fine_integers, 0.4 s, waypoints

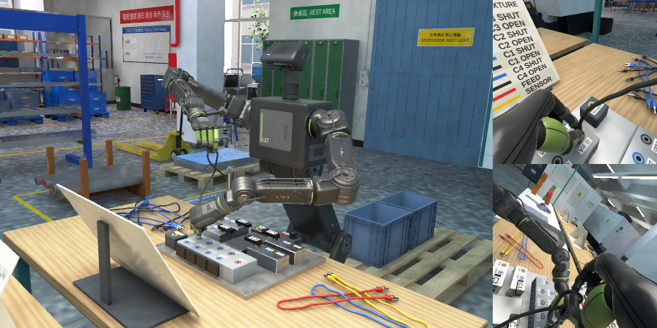R 433 34 313, 15 39 -91, 35 84 42, 0, tips 18 36 106, 19 52 108, 6 45 63, -10 43 56, -22 41 51. L 526 80 97, -27 -50 -82, -87 49 -2, 0, tips 16 -40 124, 17 -52 126, 6 -45 63, -10 -42 56, -22 -42 51. Base. Camera 1358 1113 612, -69 -69 -23, -71 70 3
43304,3417,31299,5796,29468,6478,0,1780,3625,10594,1898,5249,10837,648,4467,6265,-1004,4328,5589,-2174,4145,5115,52647,7979,9743,13034,-22466,4229,0,1596,-4039,12388,1679,-5156,12559,618,-4481,6302,-979,-4232,5594,-2191,-4175,5089,0,0,0

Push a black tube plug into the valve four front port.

43371,3172,31791,5842,29437,6478,805,1679,2832,10677,1710,6481,10818,649,4367,6965,-1000,3897,6334,-2082,3947,5835,52457,8056,9582,13065,-22453,4051,207,1493,-2812,12395,1490,-6548,12558,617,-4481,7147,-975,-3945,6214,-2098,-3952,5805,78,-77,-1
